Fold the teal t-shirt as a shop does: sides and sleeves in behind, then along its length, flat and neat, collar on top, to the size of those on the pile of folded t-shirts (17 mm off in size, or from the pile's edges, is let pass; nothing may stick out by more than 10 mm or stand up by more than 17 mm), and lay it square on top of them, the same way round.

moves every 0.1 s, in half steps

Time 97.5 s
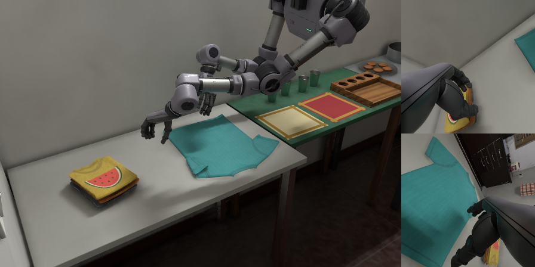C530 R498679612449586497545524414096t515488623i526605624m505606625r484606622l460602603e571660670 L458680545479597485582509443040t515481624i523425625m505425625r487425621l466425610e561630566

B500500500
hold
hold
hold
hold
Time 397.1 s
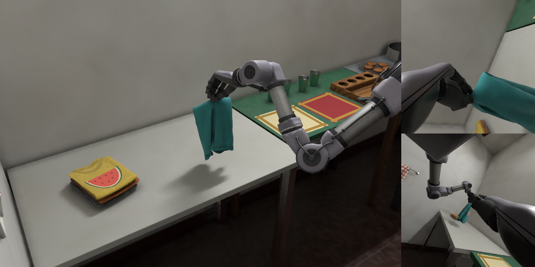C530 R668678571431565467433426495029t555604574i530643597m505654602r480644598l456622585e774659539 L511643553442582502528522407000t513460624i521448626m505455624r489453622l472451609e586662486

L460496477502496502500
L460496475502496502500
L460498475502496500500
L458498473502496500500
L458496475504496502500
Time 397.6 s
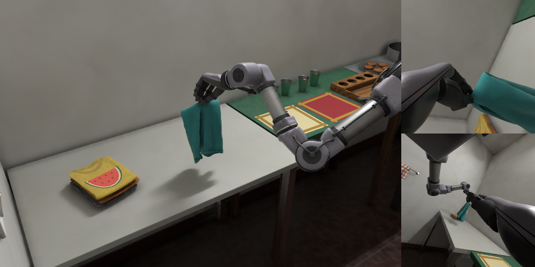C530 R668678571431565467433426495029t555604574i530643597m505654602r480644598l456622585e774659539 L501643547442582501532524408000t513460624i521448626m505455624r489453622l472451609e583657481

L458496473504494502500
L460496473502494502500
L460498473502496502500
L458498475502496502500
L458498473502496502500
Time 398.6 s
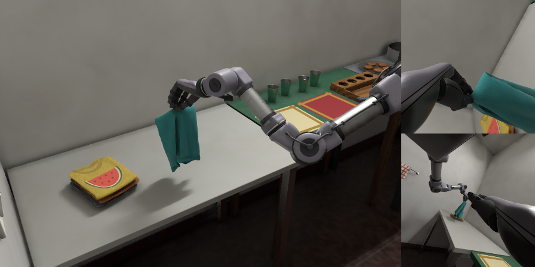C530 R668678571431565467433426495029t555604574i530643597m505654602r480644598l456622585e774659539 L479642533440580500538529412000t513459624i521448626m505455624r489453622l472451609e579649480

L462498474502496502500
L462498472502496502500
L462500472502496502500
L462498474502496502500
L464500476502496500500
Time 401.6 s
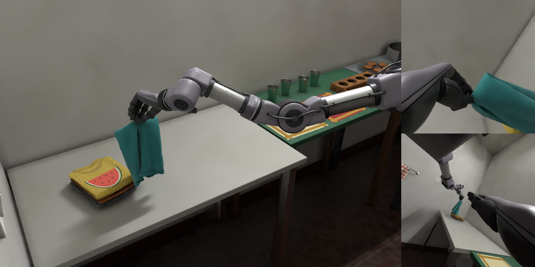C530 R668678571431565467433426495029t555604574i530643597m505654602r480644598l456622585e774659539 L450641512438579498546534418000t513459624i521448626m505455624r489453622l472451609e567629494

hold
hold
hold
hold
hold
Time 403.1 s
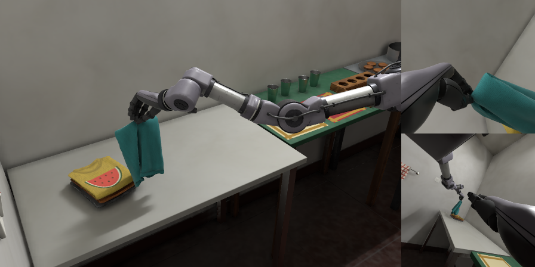C530 R668678571431565467433426495029t555604574i530643597m505654602r480644598l456622585e774659539 L450641512438579498546534418000t513459624i521448626m505455624r489453622l472451609e567629494

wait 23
B502499501
B508498503
B517496506
B527493509
B535490512
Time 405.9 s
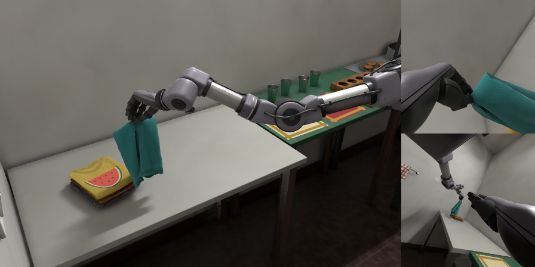C530 R664678576432565466433426494029t555604574i530643597m505654602r480644598l456622585e770659545 L447641513438579497547534419000t513459624i521448626m505455624r489453622l472451609e565630497

B542488515
B550486518
B556485520
B561484521
B564483522
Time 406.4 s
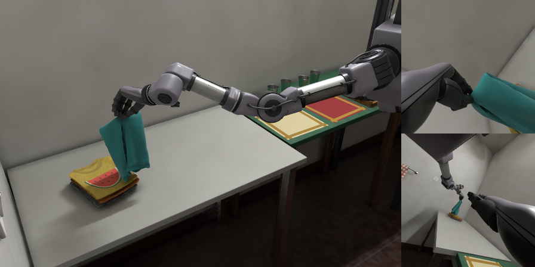C530 R646678597434565462434426490029t555604574i530643597m505654602r480644598l456622585e754659573 L434641520438579494552534422000t513459624i521448626m505455624r489453622l472451609e552630512

B567482523
B570481525
B571482525
B571482525
B570482524
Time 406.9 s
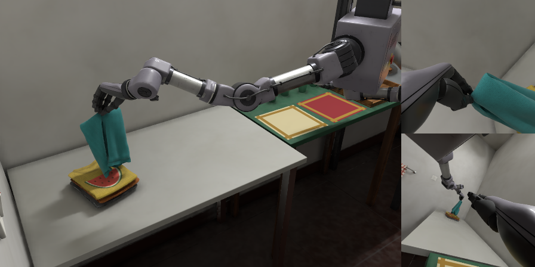C530 R620678623437565456435426484029t555604574i530643597m505654602r480644598l456622585e729659608 L415641528439579488559534427000t513459624i521448626m505455624r489453622l472451609e534630530

B567482523
B564483522
B558484521
B552486518
B547487516
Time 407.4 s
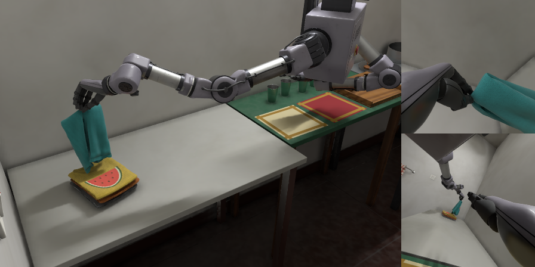C530 R594678644441565452436426479029t555604574i530643597m505654602r480644598l456622585e705659638 L398641533440579483564534432000t513459624i521448626m505455624r489453622l472451609e516629545

B539489513
B531491511
B522494509
B514495506
hold
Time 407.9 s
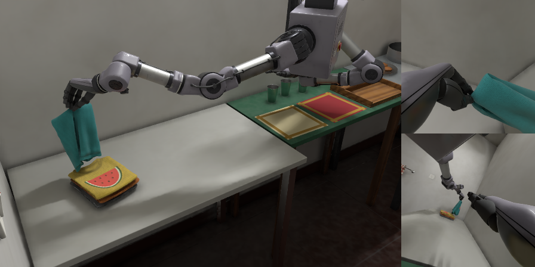C530 R582678653443565449437426476029t555604574i530643597m505654602r480644598l456622585e693659651 L390641535441579481567534434000t513459624i521448626m505455624r489453622l472451609e508629551

hold
hold
hold
hold
hold
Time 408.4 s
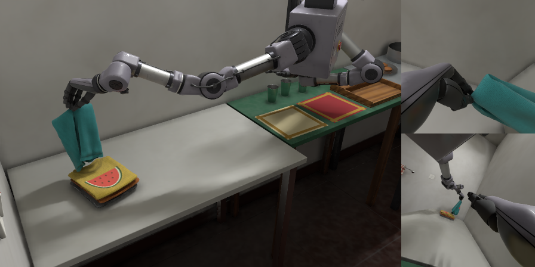C530 R582678653443565449437426476029t555604574i530643597m505654602r480644598l456622585e693659652 L390641536441579481567534434000t513459624i521448626m505455624r489453622l472451609e508629551

hold
hold
hold
hold
hold
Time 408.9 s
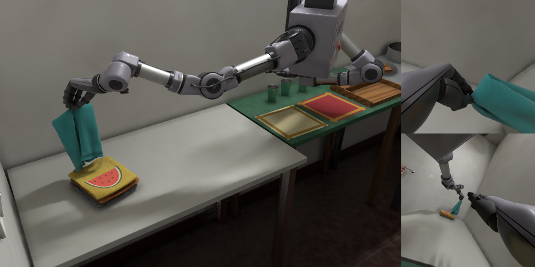C530 R582678653443565449437426476029t555604574i530643597m505654602r480644598l456622585e693659652 L390641536441579481567534434000t513459624i521448626m505455624r489453622l472451609e508629551

hold
hold
hold
hold
hold
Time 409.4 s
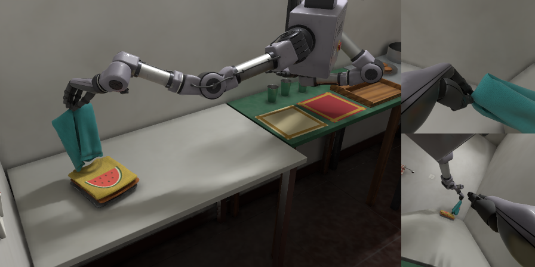C530 R582678653443565449437426476029t555604574i530643597m505654602r480644598l456622585e693659652 L390641536441579481567534434000t513459624i521448626m505455624r489453622l472451609e508629551

hold
hold
hold
hold
hold
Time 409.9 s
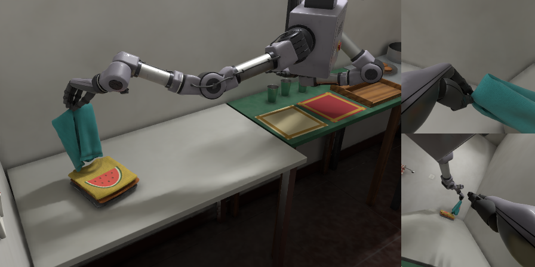C530 R582678653443565449437426476029t555604574i530643597m505654602r480644598l456622585e693659652 L390641536441579481567534434000t513459624i521448626m505455624r489453622l472451609e508629551

hold
hold
hold
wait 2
L496500504502500502500
L493500509
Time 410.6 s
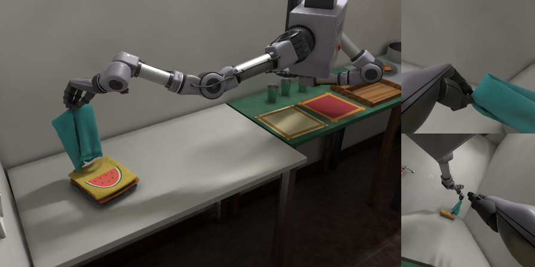C530 R582678653443565449437426476029t555604574i530643597m505654602r480644598l456622585e693659652 L390641536441578481567535434000t513459624i521448626m505455624r489453622l472451609e507629551

L491500513504500504500
L491500513504500506500
L491504513504500506500
L489502513504500506500
L487502515506502506500
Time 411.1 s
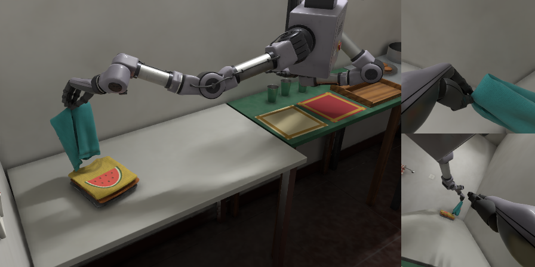C530 R582678653443565449437426476029t555604574i530643597m505654602r480644598l456622585e693659652 L387642539438577484565540435000t513459624i521448626m505455624r489453622l472451609e507630553

L487502515506502506500
L489504515506500506500
L491504515506500506500
L491504513507500508500
L489504513507500508500
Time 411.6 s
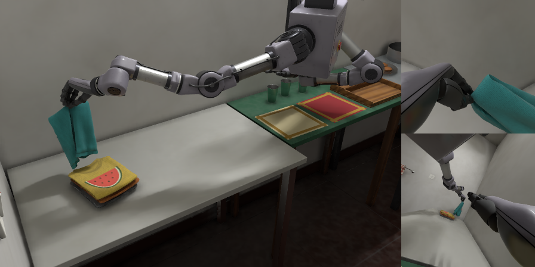C530 R582678653443565449437426476029t555604574i530643597m505654602r480644598l456622585e693659652 L384642543433574489562547438000t513459624i521448626m505455624r489453622l472451609e506630555

L489508515506500506500
L489510515506500506500
L489514515507500508500
L489518513507500508500
L491522513506500506500
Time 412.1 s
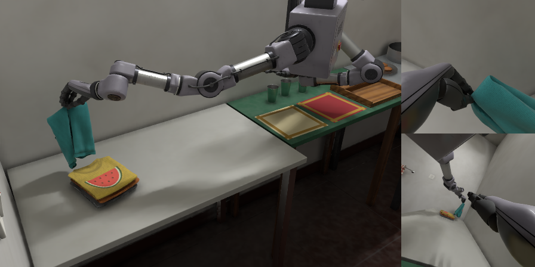C530 R582678653443565449437426476029t555604574i530643597m505654602r480644598l456622585e693659652 L381645547429570493559554440000t513459624i521448626m505455624r489453622l472451609e506630556

L493522511506500506500
L496524504506500506500
L502528500
L508530493
L511530491
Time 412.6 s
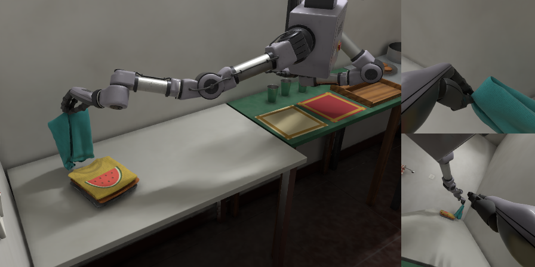C530 R582678653443565449437426476029t555604574i530643597m505654602r480644598l456622585e693659652 L381652548427568496557558443000t513459624i521448626m505455624r489453622l472451609e507633556

L513524487
L513520487
L513518487
L515518487
L517514485
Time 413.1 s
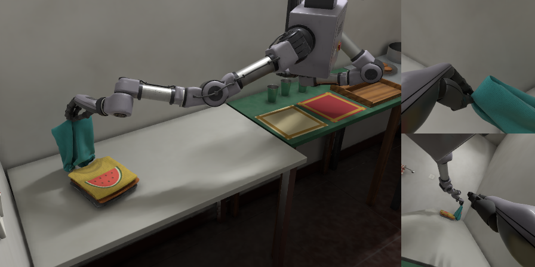C530 R582678653443565449437426476029t555604574i530643597m505654602r480644598l456622585e693659652 L384658545427568496557558443000t513459624i521448626m505455624r489453622l472451609e511638552

L515512485
L515510483
L515508483
L517508483498502498500
L515506485
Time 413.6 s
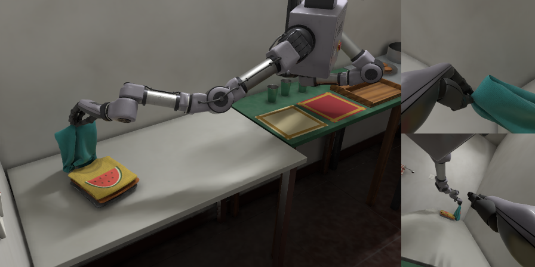C530 R582678653443565449437426476029t555604574i530643597m505654602r480644598l456622585e693659652 L388660541427568496557558442000t513459624i521448626m505455624r489453622l472451609e515642546

L513502485
L513502487
hold
hold
hold
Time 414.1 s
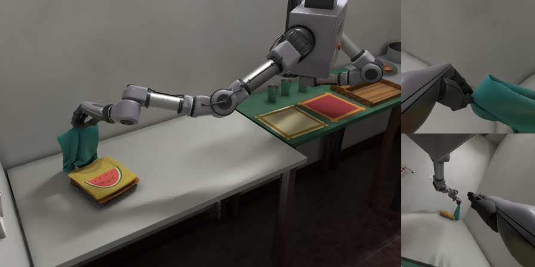C530 R582678653443565449437426476029t555604574i530643597m505654602r480644598l456622585e693659652 L391661538427569496557557442000t513459624i521448626m505455624r489453622l472451609e517643543

hold
hold
hold
hold
hold
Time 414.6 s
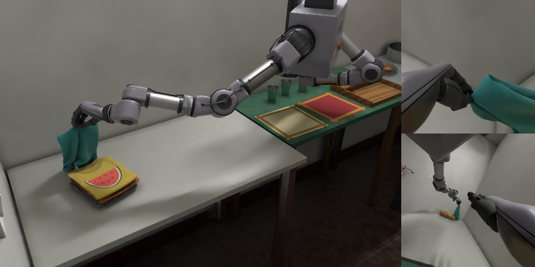C530 R582678653443565449437426476029t555604574i530643597m505654602r480644598l456622585e693659652 L391661538427569496557557442000t513459624i521448626m505455624r489453622l472451609e517643543

hold
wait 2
L500494498500498500500
L500488498498498500500
L500484500
L500484502
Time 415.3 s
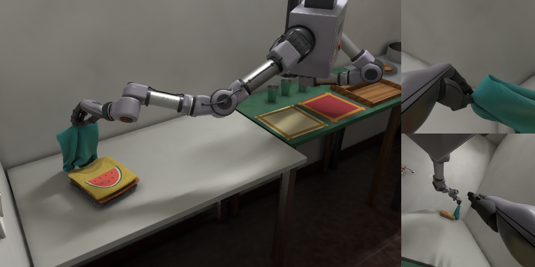C530 R582678653443565449437426476029t555604574i530643597m505654602r480644598l456622585e693659652 L391659538427569495558557442000t513459624i521448626m505455624r489453622l472451609e518643542

L498482502498498500500
L498480502
L498478504498498502500
L498478502
L496478502498498500500
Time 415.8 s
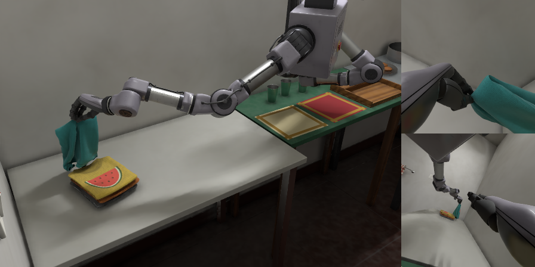C530 R582678653443565449437426476029t555604574i530643597m505654602r480644598l456622585e693659652 L390653539427568493558557442000t513459624i521448626m505455624r489453622l472451609e518643542

L494478504496498500500
L494476506
L495476508498500502500
L493474509
L489474511498498502500
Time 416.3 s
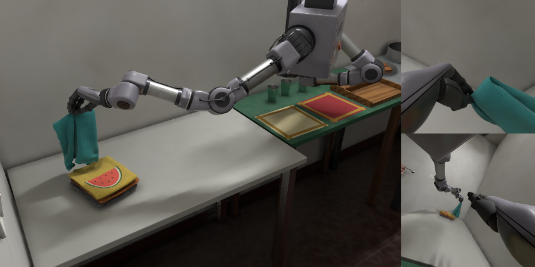C530 R582678653443565449437426476029t555604574i530643597m505654602r480644598l456622585e693659652 L389647540426567491558556441000t513459624i521448626m505455624r489453622l472451609e516642544

L487476513
L487480515498498502500
L487486513
L487490515498498502500
L485494517500498502500
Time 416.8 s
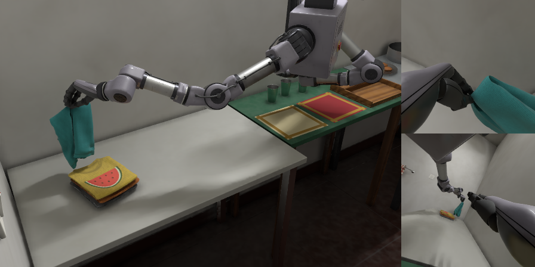C530 R582678653443565449437426476029t555604574i530643597m505654602r480644598l456622585e693659652 L385643544426566489558556441000t513459624i521448626m505455624r489453622l472451609e512640549

L483494519500498504500
L481496519
L481496519498498502500
L483496517498498502500
L483498519
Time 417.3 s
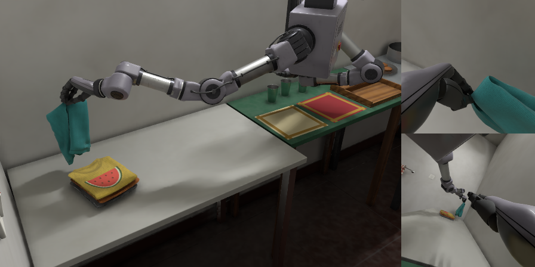C530 R582678653443565449437426476029t555604574i530643597m505654602r480644598l456622585e693659652 L380642549424564487558557442000t513459624i521448626m505455624r489453622l472451609e508637556

L485500517500498502500
L485502517500498504500
L487504515
L489508513498498502500
L489508513498498502500
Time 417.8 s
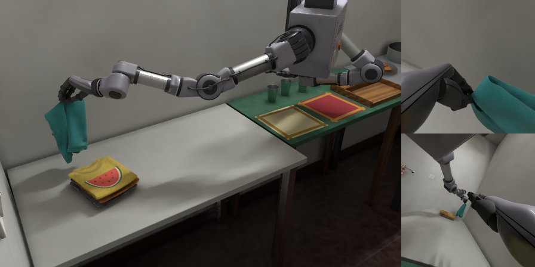C530 R582678653443565449437426476029t555604574i530643597m505654602r480644598l456622585e693659652 L377643553423562486557558442000t513459624i521448626m505455624r489453622l472451609e506635561

L491510511498498502500
L493508509500498502500
L493508509500498502500
L494504504500500502500
L498502502
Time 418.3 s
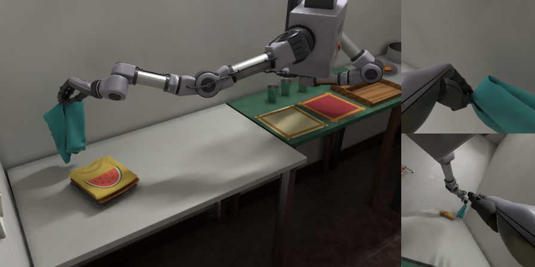C530 R582678653443565449437426476029t555604574i530643597m505654602r480644598l456622585e693659652 L375645555422561485557559442000t513459624i521448626m505455624r489453622l472451609e505633564

hold
hold
hold
hold
hold
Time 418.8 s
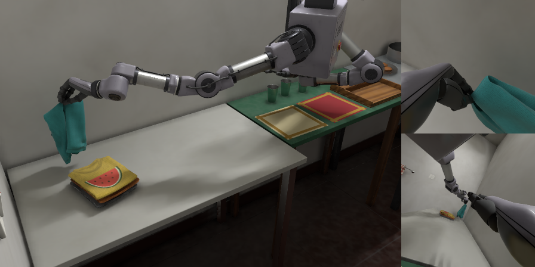C530 R582678653443565449437426476029t555604574i530643597m505654602r480644598l456622585e693659652 L375645555422561485557559442000t513459624i521448626m505455624r489453622l472451609e505634564

hold
hold
hold
hold
hold
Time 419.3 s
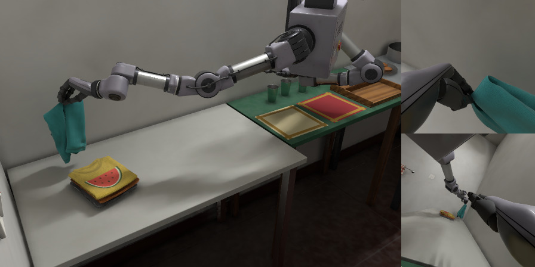C530 R582678653443565449437426476029t555604574i530643597m505654602r480644598l456622585e693659652 L375645555422561485557559442000t513459624i521448626m505455624r489453622l472451609e505634563

hold
hold
hold
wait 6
L500504500
L500510500500500502500
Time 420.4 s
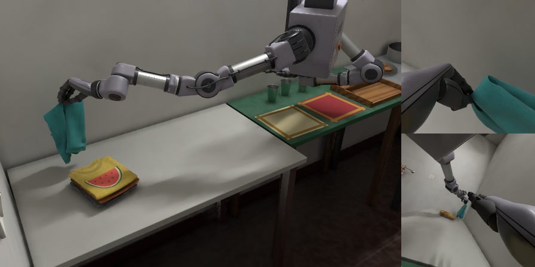C530 R582678653443565449437426476029t555604574i530643597m505654602r480644598l456622585e693659652 L375645555422561485557559442000t513459624i521448626m505455624r489453622l472451609e505634563

L500514500502500502500
L500514498
L500514498502500502500
L500516500
L500518500500498502500
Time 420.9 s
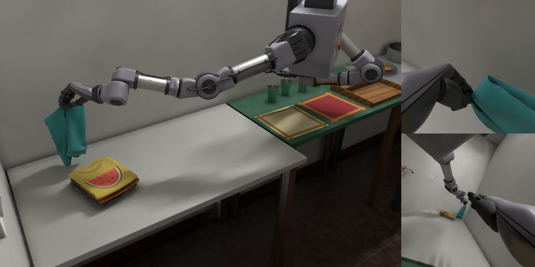C530 R582678653443565449437426476029t555604574i530643597m505654602r480644598l456622585e693659652 L375649554421560486556560443000t513459624i521448626m505455624r489453622l472451609e505635563

L500520500502498502500
L500522500502500502500
L502520498
L504518496500500502500
L506522496502500502500
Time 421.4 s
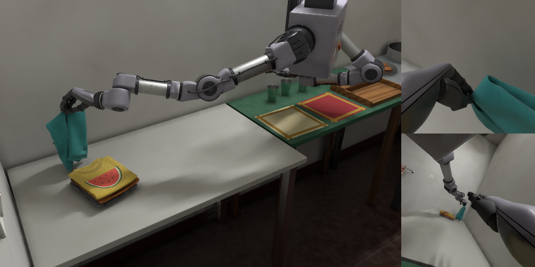C530 R582678653443565449437426476029t555604574i530643597m505654602r480644598l456622585e693659652 L376655554420559486555562444000t513459624i521448626m505455624r489453622l472451609e506636562

L506518494
L507514491
L509508489502502500500
L513508487502502498500
L515506483
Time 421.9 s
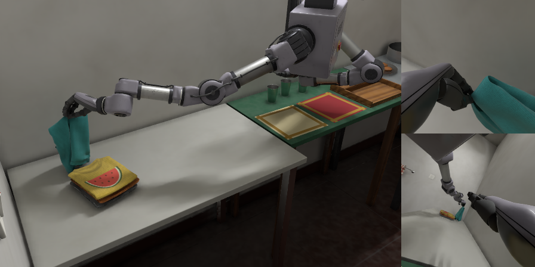C530 R582678653443565449437426476029t555604574i530643597m505654602r480644598l456622585e693659652 L378658551420559488555563445000t513459624i521448626m505454624r489453622l472451609e508640559

L517504481500502498500
L519504479500502498500
L519504479502502498500
L519506481502502498500
L517506481502502498500
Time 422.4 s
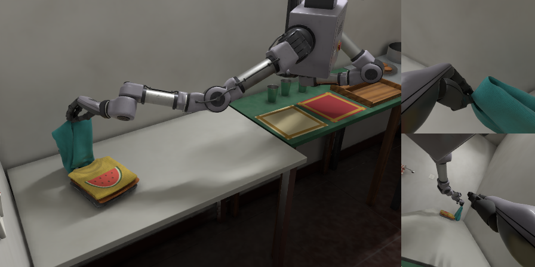C530 R582678653443565449437426476029t555604574i530643597m505654602r480644598l456622585e693659652 L383659546421561489555562444000t513459624i521448626m505454624r489453622l472451609e513644553

L517506481500502496500
L515506483500502496500
L515506485500502498500
L515508483500502498500
L515508483500502496500
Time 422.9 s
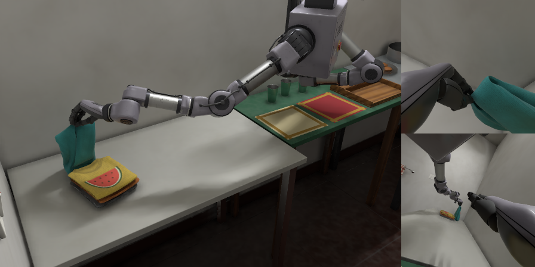C530 R582678653443565449437426476029t555604574i530643597m505654602r480644598l456622585e693659652 L387661542423563491556560443000t513459624i521448626m505455624r489453622l472451609e516646547

L515508483
L515506485502502498500
L517508485502502498500
L515508483500502498500
L513510485500502496500
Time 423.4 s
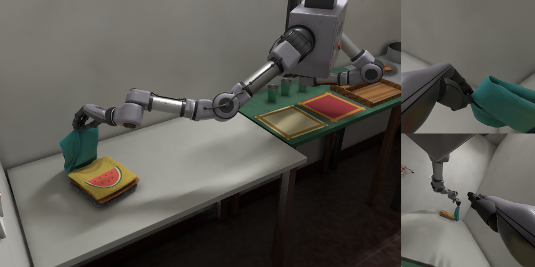C530 R582678653443565449437426476029t555604574i530643597m505654602r480644598l456622585e693659652 L391663538424565492557559443000t513459624i521448626m505455624r489453622l472451609e520647542

L513510485
L515508485
L515508485500500498500
L513510487
L511510487500502498500
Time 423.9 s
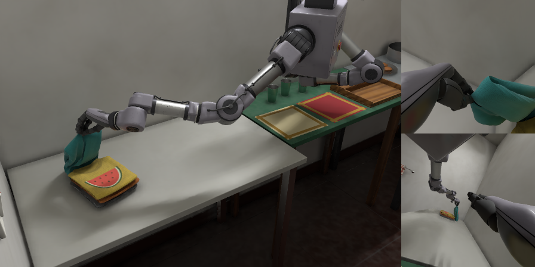C530 R582678653443565449437426476029t555604574i530643597m505654602r480644598l456622585e693659652 L395666534426566492558558442000t513459624i521448626m505455624r489453622l472451609e523647538

L511508487
L511508487498500498500
L511508489
L509508491500500498500
L509508489
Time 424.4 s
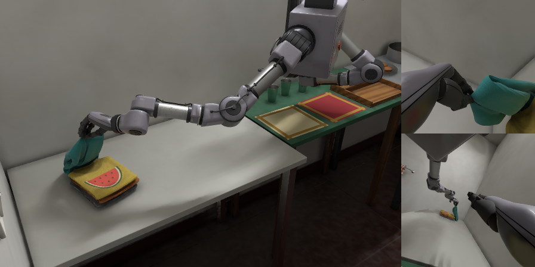C530 R582678653443565449437426476029t555604574i530643597m505654602r480644598l456622585e693659652 L397668531427567492558557442000t513459624i521448626m505455624r489453622l472451609e526647534

L509508491
L508506493
L504504496500502498500
hold
L500498498500500500500
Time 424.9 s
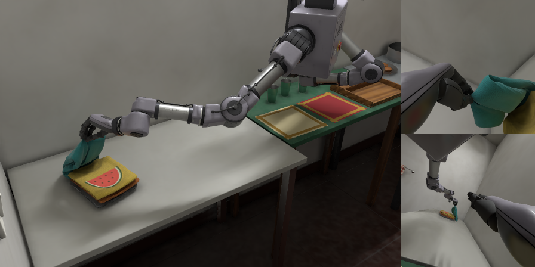C530 R582678653443565449437426476029t555604574i530643597m505654602r480644598l456622585e693659652 L399669530427568493558556441000t513459624i521448626m505455624r489453622l472451609e527646533

hold
hold
hold
hold
hold
L504502496
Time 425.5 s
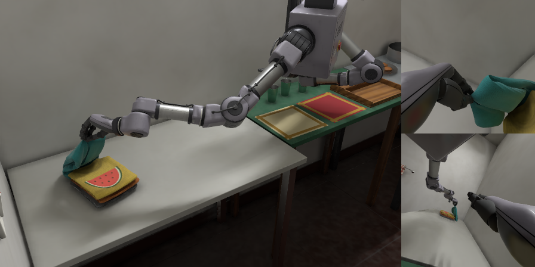C530 R582678653443565449437426476029t555604574i530643597m505654602r480644598l456622585e693659652 L399669530427568492558556441000t513459624i521448626m505455624r489453622l472451609e527647533

L508504493498500500500
L511504489
L513504489
L515506485498498500500
L515508485
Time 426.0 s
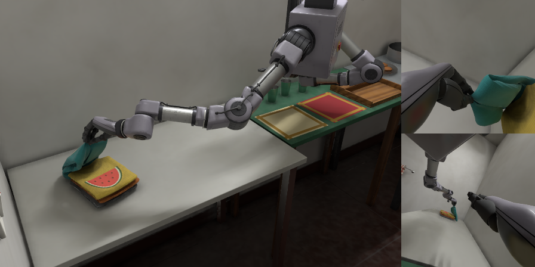C530 R582678653443565449437426476029t555604574i530643597m505654602r480644598l456622585e693659652 L402671527427568490559555441000t513459624i521448626m505455624r489453622l472451609e530646529

L515508485
L515508485498500500500
L515510483
L517512485
L519512483498498500500
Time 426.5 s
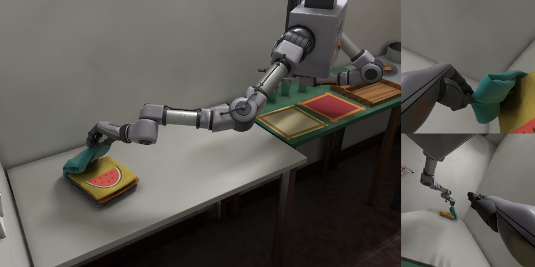C530 R582678653443565449437426476029t555604574i530643597m505654602r480644598l456622585e693659652 L406673523427567490559555440000t513459624i521448626m505455624r489453622l472451609e534645524

L519512483
L517514483
L515514483498500500500
L517516481
L517516483
